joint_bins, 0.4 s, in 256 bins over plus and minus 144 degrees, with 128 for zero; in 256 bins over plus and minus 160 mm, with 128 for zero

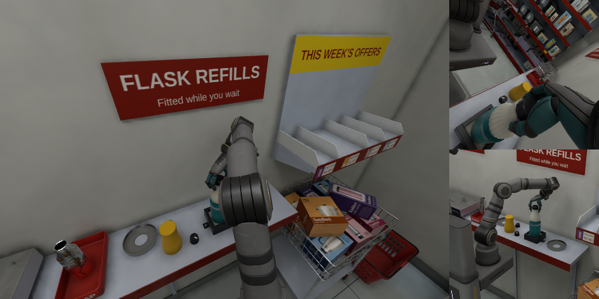R joints -3 26 -36 76 43 108 -130, 439 -66 208, 0 0 -100, -20 98 0, 35, tips 13 15 104, 18 63 105, 3 63 105. Torso joints 519. Base. Camera 20 119 652, 75 -37 -54, -44 -90 0

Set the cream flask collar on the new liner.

128 128 128 128 128 128 128 65 128 128 128 128 128 128 128 128 128 128 128 128 128
